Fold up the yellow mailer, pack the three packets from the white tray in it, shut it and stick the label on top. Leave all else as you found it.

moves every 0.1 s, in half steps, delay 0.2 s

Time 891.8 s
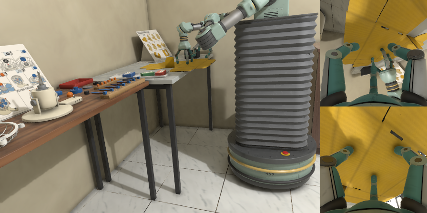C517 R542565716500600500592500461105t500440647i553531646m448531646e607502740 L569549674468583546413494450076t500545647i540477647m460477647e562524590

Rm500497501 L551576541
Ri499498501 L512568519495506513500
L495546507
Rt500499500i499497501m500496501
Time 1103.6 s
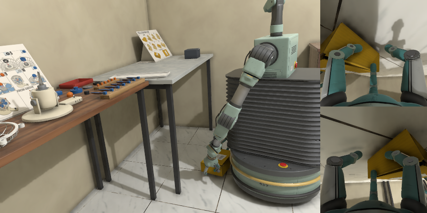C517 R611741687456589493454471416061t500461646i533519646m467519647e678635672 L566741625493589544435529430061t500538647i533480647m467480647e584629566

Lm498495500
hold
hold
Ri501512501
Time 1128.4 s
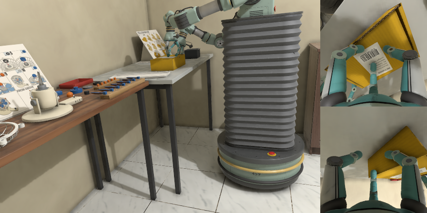C517 R524555726458589482474469408060t500461646i533519647m467519647e612534730 L513545681494599490448488415056t500534646i529483647m465480649e535492619

L478512491m506503498
R503496499 L500514506
Rm499501500 L513510518499500502500m503502499
Ri501501500 L522508526
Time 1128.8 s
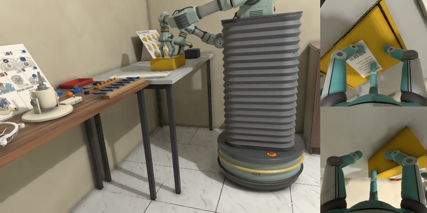C517 R524555726457589482474469408060t500461646i532519646m467519647e612534730 L506546679494599490448489415052t500534646i529483647m470483647e536492620

L528506534
Ri501501500 L530506539m500496501
L531504542m499495502
Ri501501500 L532504540i501497501m498494502
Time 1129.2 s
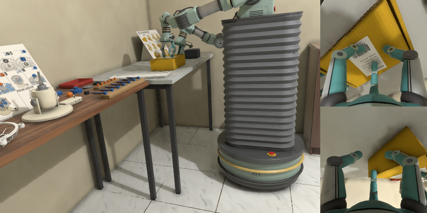C517 R524555726458589482474469408061t500461646i533519646m467519646e612534730 L509547684493599490448488415048t500534646i529485646m473487645e537492624

L528498534m497493502
Ri501501500 L519488524i501496501m496492502
L496482505m495492503
L462482477i500499500m495494502
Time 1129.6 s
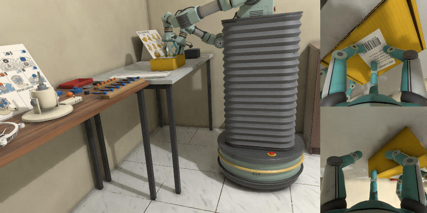C517 R524555726458589482474469408061t500461646i533520646m466519646e612534730 L513546690494599490448488415050t500534646i529483647m473484646e540492629

L435488456i500501500m499501500
Ri500499500 L424496447m501504499
L437504457
L463512473
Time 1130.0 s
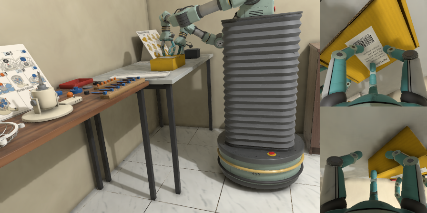C517 R524555726457589482474469408062t500461646i534520646m466519646e612534730 L504545686494599490448488415053t500534646i529483647m470481647e538490628

Rm501500500 L489514494
L508512512
L521510523
L527508532
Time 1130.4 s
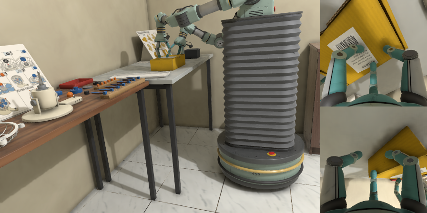C517 R524555726457589482474469408061t500461646i534519646m467519646e612534730 L499546684493599490448488415050t500534646i529483647m472484646e538490628

L530506539
Ri499500500 L532506540m497495502
L532504540i501497501m497493502
Rm499500500 L531504537i501496501m496492502
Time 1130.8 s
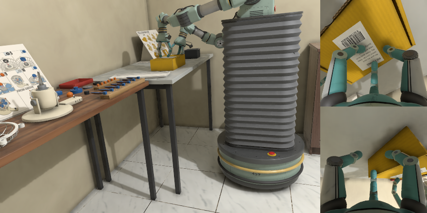C517 R524555726458589482474469408061t500461646i534519646m467519646e612534730 L503546689493599490448488415047t500534646i528486646m473488645e541489633

L525494529i502496501m495492503
L520480516i502495501m495492503
L511462494m495492503
L505444470i500501500m496494501
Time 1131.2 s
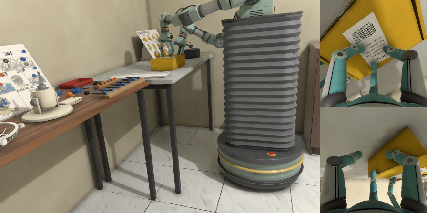C517 R524555726458589482474469408061t500461646i533519646m466519646e612534730 L506546695493599490448488415052t500534646i529482647m471483647e543488638

L502444460m501502499
L501462468m502504499
Lm502504499
hold
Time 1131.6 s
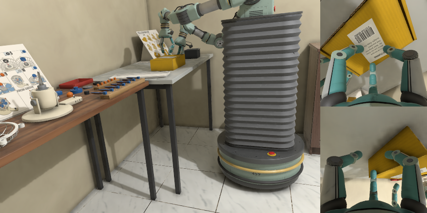C517 R524555726457589482474469408061t500461646i533519646m466519646e612534730 L506538690493599490448488415053t500534646i529483647m469481647e539486632

L503496497
Lm501501500
hold
R503496499 L504492491t500504501i504498500m496498500
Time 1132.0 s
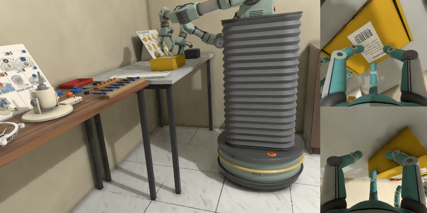C517 R524555726458589482474469408061t500461646i533519646m466519646e612534730 L506538690493599490448488415052t500534646i529483647m470483647e539486631

R507490509 L503468465t500513501i511494500m489494500
R515482523t500496500i504503500m496503500 L502442434t500520500i518490500m482490500
R527456536t500487500i512507500m489507500 L502428400t500524500i522488500m478488500
R537432542t500480500i518510500m483511500 L503432379t500518499i517490499m483490499
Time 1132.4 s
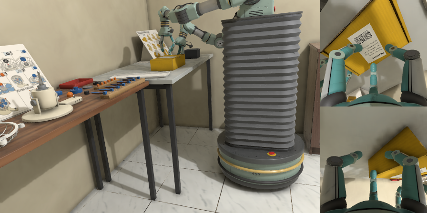C517 R525554727458589482474469408063t500460646i534520646m466519646e612534731 L506534686493599490448488415075t500546647i539477647m461477647e536484627

R549408536t500479500i519511500m482511500e511464560 L506442365m490494499
R556396528e514454570 L508450362
R562390517e518444577 L507452359
R564386512i502501500e520430587 L507454359
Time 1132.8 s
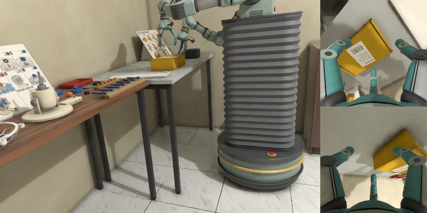C517 R531542733457589483474469409109t500437647i554531647m446531647e615529741 L507524666493599490448488415112t500564646i555468646m445468647e529478605

R566384506e523420590 L507452359
R564390505e524416584 L508456366
R548420503 L505466401
hold
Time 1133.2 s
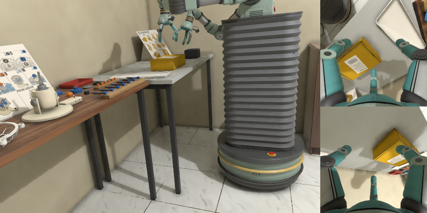C517 R541524735457589483474470408113t500435647i556532647m445532647e619517756 L508517644493599490448488415113t500564646i556468646m444468646e528473582

hold
hold
hold
R503496497
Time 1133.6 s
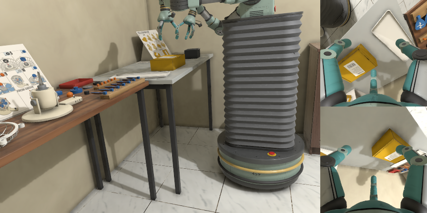C517 R545519736458589483474470408113t500435647i556532647m445532647e621512760 L508515637493599490448488415113t500564646i556468646m444468646e528471576

hold
hold
hold
hold
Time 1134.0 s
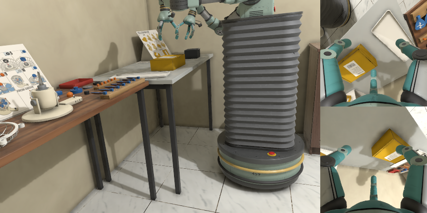C517 R545519735458589482474469408113t500435647i556532647m445532647e621512760 L508515637493599490448488415113t500564646i556468646m444468646e528471576

R500498500 L501498498
hold
hold
hold
hold
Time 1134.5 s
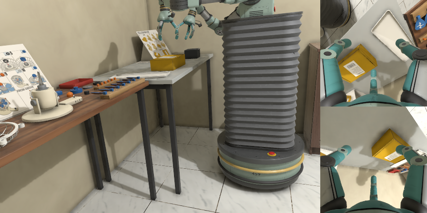C517 R545519736458589482474469408113t500435647i556532647m445532647e621512760 L508515637493599490448488415113t500564646i556468646m444468646e528471576

hold
hold
hold
hold
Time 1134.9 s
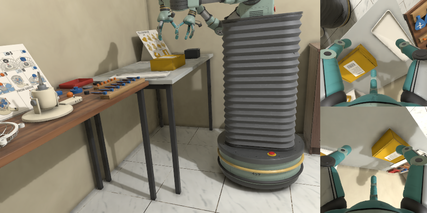C517 R545519736458589482474469408113t500435647i556532647m445532647e621512760 L508515637494599490448488415113t500564646i556468646m444468646e528471576

hold
hold
hold
hold
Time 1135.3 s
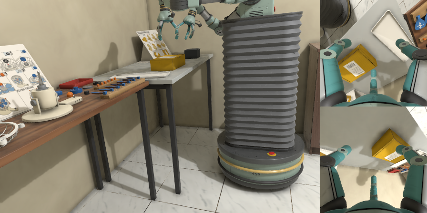C517 R545519736458589482474469408113t500435647i556532647m445532647e621512760 L508515637494599490448488415113t500564646i556468646m444468646e528471576

done
